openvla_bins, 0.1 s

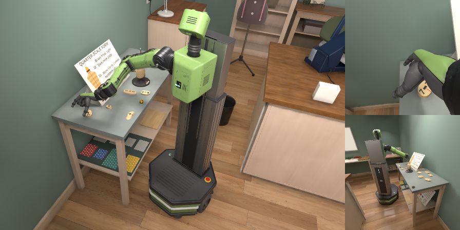R -543 -31 1463, -52 85 5, -78 -50 38, 60, tips 15 -4 124, 15 98 125, 6 43 74, -10 40 66. Base. Camera 1811, 6 -77 -64

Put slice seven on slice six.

131 126 136 130 142 132 160 128 128 128 128 128 128 128 128 128 128 128 128 128 128 128
